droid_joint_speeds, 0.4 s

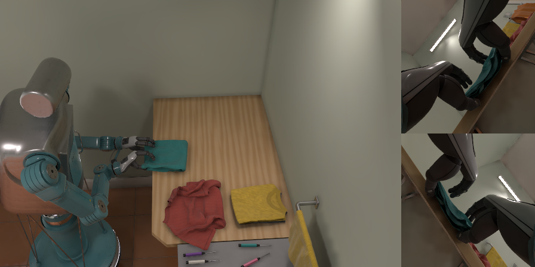R joints 36 -1 -95 76 -78 -86 88, 448 88 789, 92 -7 -39, 39 28 88, 39, tips 15 19 124, 21 73 126, 4 72 125. L joints -17 0 0 106 -32 28 15, 454 184 790, 92 -6 -39, -35 33 -88, 40, tips 15 -17 124, 21 -72 125, 4 -72 125. Torso joints 244. Base. Camera 482 -1171 2220, 11 70 -71, 99 -14 2

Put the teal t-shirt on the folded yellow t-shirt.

[-0.01, 0.02, 0.01, 0.06, 0.02, 0.01, -0.02, 0.74, 0.000, 0.013, 0.000, 0.000, -0.014, 0.000, 0.000, -0.013, 0.000, -0.01, 0.01, -0.01, 0.03, 0.00, -0.05, 0.02, 0.72, 0.000, -0.015, 0.000, 0.000, 0.014, 0.000, 0.000, 0.013, 0.000, 0.000, 0.000, 0.000, 0.000]
